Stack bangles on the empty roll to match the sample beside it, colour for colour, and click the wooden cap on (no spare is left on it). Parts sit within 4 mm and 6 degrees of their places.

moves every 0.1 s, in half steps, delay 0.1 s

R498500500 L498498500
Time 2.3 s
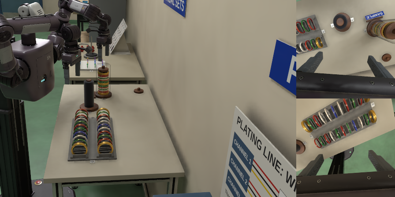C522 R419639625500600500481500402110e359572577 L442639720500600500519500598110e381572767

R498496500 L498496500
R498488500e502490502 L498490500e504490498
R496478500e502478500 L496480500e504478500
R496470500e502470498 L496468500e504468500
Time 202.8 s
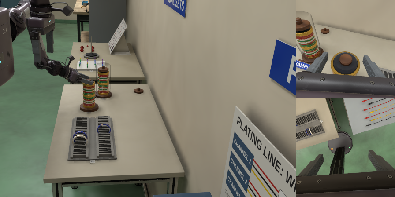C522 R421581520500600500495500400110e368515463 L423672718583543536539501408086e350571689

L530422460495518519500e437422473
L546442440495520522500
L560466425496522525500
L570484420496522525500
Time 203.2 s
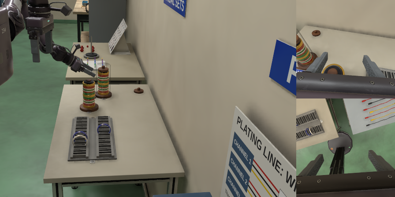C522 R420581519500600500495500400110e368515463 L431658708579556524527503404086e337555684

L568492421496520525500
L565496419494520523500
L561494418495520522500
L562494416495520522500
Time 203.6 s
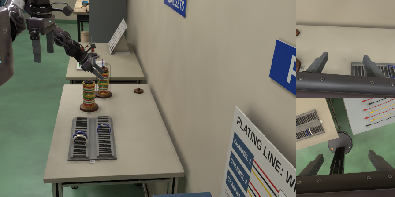C522 R421581519500600500495500400110e368515463 L447656691571570510511503401086e341555684

L562494419495520522500
L555494431497518520500
L541496446497514516500
L521496468500508510500
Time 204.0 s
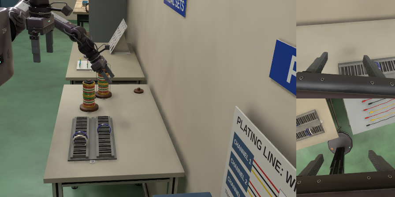C522 R420581519500600500495500400110e368515463 L460655675560580498496500400086e350564688

L504496488
L497496497500500500500
hold
hold
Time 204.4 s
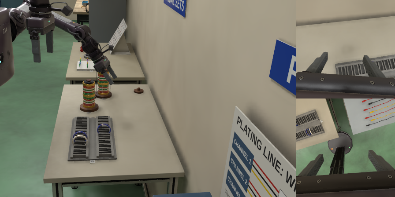C522 R420581519500600500495500400110e368515463 L462655672557582497494500400086e354568688

hold
L500500497
L500500497
hold
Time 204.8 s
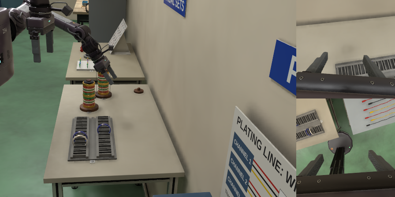C522 R421581519500600500495500400110e368515463 L462655672557582496494500400086e354568688

hold
hold
B499503500
B498507499
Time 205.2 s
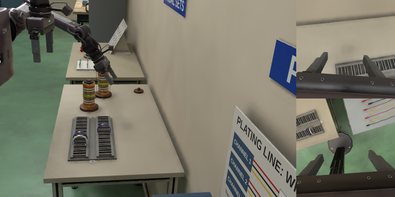C522 R420581519500600500495500400110e368515463 L462655672557582497494500400086e354568688

B496512498
B495516497
B494521496
L496500502 B492526495
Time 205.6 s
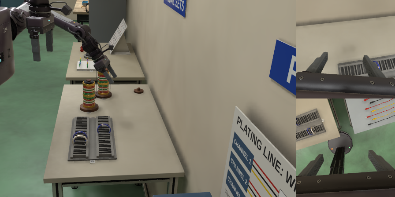C522 R419581524500600500495500400110e366515467 L462655677557582496493500400086e354568693

B490530494
B489534494
B489538493
B488541492
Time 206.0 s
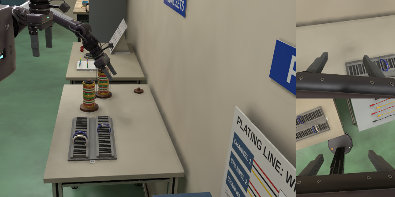C522 R414581537500600500493500400110e361515480 L460655689557582495491500400086e352568706

B487544492
B485547491
B485550491
B484553490
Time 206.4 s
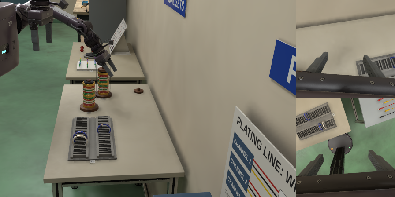C522 R409581555500600500490500400110e354515499 L458655706557582494489500401086e351568725

B483555490
B483556489
B483557489
B483559489
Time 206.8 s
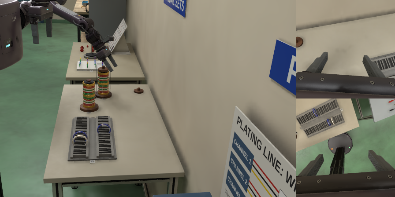C522 R402581578500600500487500401110e346515523 L457655727557582492485500401086e351568749

B482559490
B482559489
B482558489
B483557489
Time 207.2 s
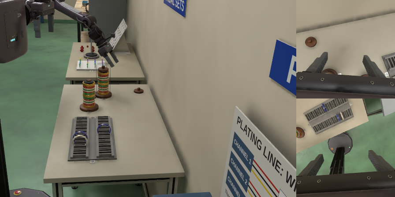C522 R397581602500600500484500401110e339515549 L456655749556582490482500402086e351568775

B483556490
B483555490
B484553490
B485550490
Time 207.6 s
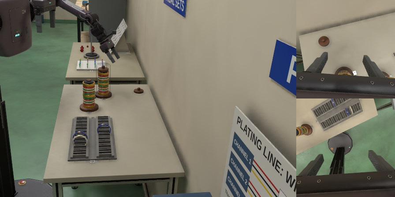C522 R392581625500600500481500402110e332515574 L456655770556582488479500402086e351568800

B485548491
B486545492
B488542493
B489538493
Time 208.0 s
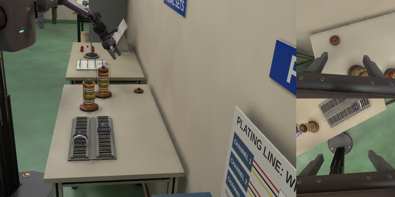C522 R388581645500600500478500402110e327515596 L456655788556582486476500403086e353568821

B489534493
B490530494
B492526495
B494522496
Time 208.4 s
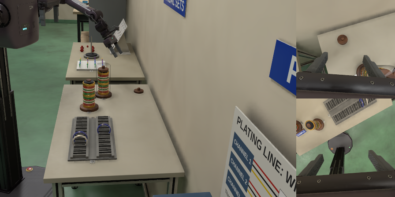C522 R386581659500600500476500403110e324515612 L457655800555582485474500403086e354568836

B495517497
L499498497 B496512498
B498508499
hold
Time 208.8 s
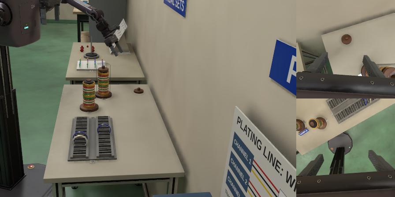C522 R385581666500600500475500403110e322515620 L457655807555582485474500404086e355568844

hold
hold
hold
hold
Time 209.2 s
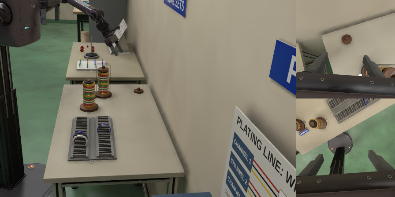C522 R385581665500600500475500403110e322515621 L457655806555582485474500404086e355568845

hold
hold
hold
hold
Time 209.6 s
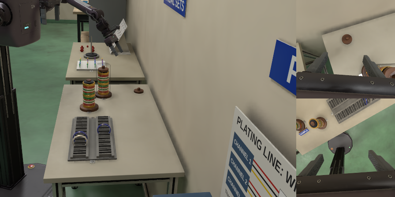C522 R385581666500600500475500403110e322515621 L457655807555582485474500404086e355568845

hold
L516522490
L537548485500500500476
L550566481
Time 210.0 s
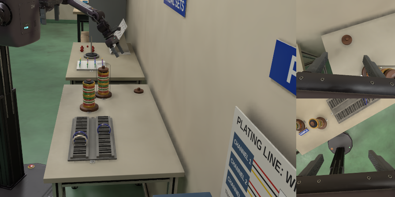C522 R385581665500600500475500403110e322515621 L460659806555582485474500404086e357570845

L557574480
L557578477
L552576477
L549574478
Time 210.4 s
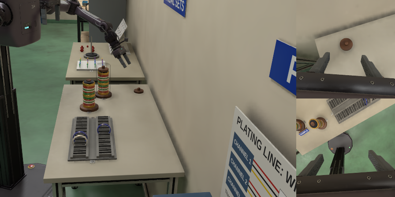C522 R386581666500600500475500403110e322515621 L473676801555582484473500404069e369586840

L548574480
L546568481
L539560484
L534552486501500498500
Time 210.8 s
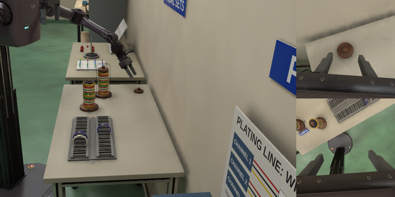C522 R385581666500600500475500403110e322515621 L484692797555582485473500404062e380601831

L529544488
L523534489
L517526493
L507514495
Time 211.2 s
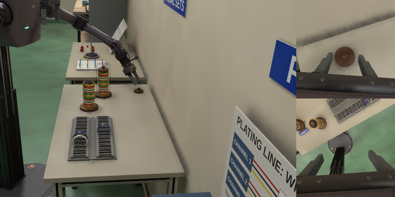C522 R385581666500600500475500403110e322515621 L491702795555582485473500404062e386609822

hold
hold
hold
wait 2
L496496498
